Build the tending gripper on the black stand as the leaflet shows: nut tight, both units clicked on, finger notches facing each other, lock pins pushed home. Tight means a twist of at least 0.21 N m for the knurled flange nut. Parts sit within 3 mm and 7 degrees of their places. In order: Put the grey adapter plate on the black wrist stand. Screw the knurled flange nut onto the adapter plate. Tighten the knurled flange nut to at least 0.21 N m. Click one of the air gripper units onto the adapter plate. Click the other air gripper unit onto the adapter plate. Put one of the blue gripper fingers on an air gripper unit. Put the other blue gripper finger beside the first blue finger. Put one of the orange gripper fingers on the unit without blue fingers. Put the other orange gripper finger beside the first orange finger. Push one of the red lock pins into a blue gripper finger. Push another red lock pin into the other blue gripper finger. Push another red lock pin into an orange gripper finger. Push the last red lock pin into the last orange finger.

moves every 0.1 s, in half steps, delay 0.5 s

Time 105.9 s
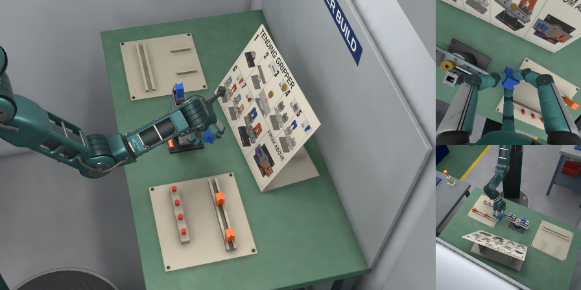C553 R500843531528594519523513403018t500486651i516509652m482510652e430807474

R447472587484500525500i484493492m516493492
R443486568476500528500i484493492m516493492
R444500545472500529500i484493492m516493492
R456512521475500524500i484493492m516493492
R470518507484500515500i484493492m516493492
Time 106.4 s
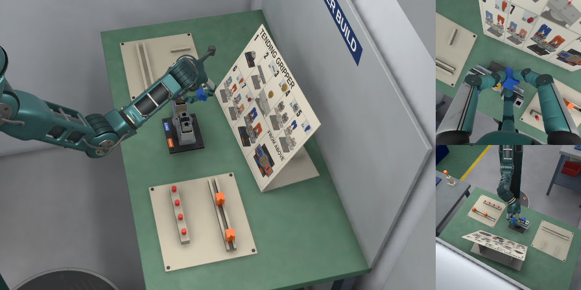C553 R494833557525594524523519404018t500486651i516509652m482510652e433799490

R484520499492500506500i484493492m516493492
R496514498i484493492m516493492
R502508499500500500500i484493492m516493492
Ri484493492m516493492
R500500500i484494492m516493492
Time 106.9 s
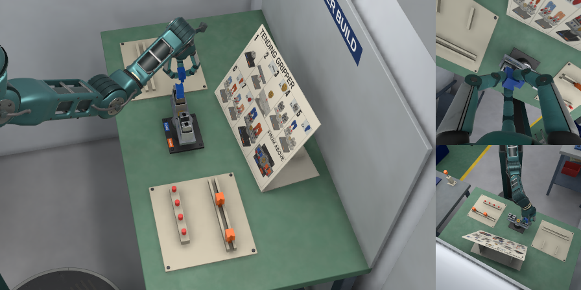C553 R479833570501600502520502402018t500486651i516509652m482510652e437785505

Ri484494492m517494492
Ri484494492m517494492
R500498500498500501500i484494492m517494492
R500500503496500501500i484494492m517494492
R500502503494500499500i484494492m517494492
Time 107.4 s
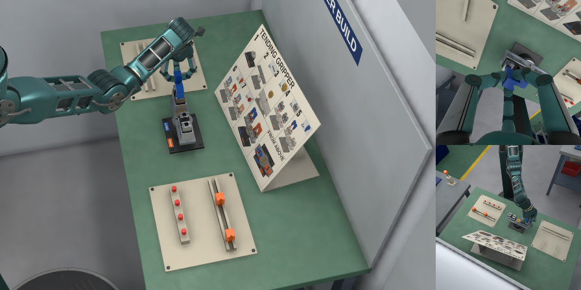C553 R478836570500600500520500402018t500486651i516509652m482510652e437785505

R500504503492500499500i484494492m517494492
R500504503i484494492m517494492
R498506501497500500500i483494492m517494492
R499510498i483494492m517494492
R500510500i483494492m517494492
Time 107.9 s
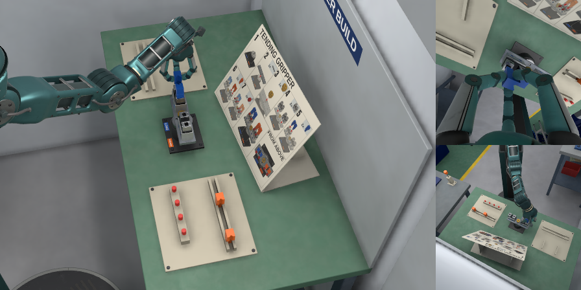C553 R478836570499600498520498402018t500486651i516509652m482510652e437783506

R500510500i483494492m517494492
R500508500i483494492m517494492
R500508500i483494492m517494492
R500510500i483494492m517494492
R500508500i483494492m517494492
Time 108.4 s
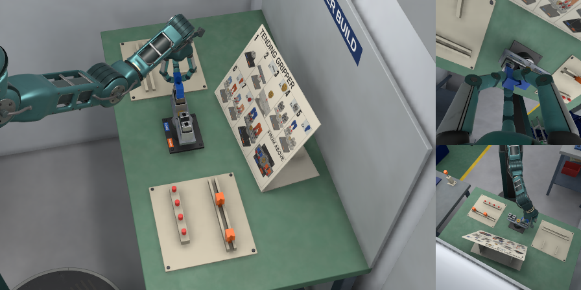C553 R478838570500600494520494402018t500486651i516509652m482510652e437781508

R500506500i483494492m517494492
Ri483494492m517494492
Rt500506497i483494491m518494491
Ri483494491m518494491
Ri483494491m518494491
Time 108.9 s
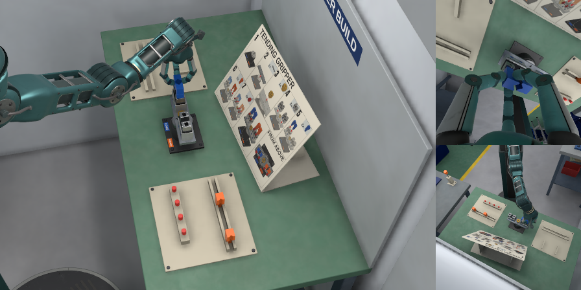C553 R478841570500600494519494402018t500486651i516509652m482510652e437781508

Ri485495492m516494492
Rt500503499i492498497m508497497
R500502500t500499500i500500501m500500501
Ri501500500m499500500
Rt500498500i501501500m499501500
Rt500498500i501501499m499501499
Rt500496500i502501499m497501499
Rt500491501i506504500m494504500
Rt500491501
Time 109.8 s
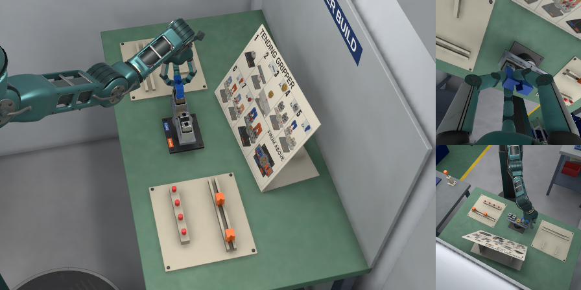C553 R478841570500600494519494402020t500486651i517510653m481511653e437781508

Ri503502501m498501501
Rt500497500m501499500
R500498500
R500496500
R499488498500498500500
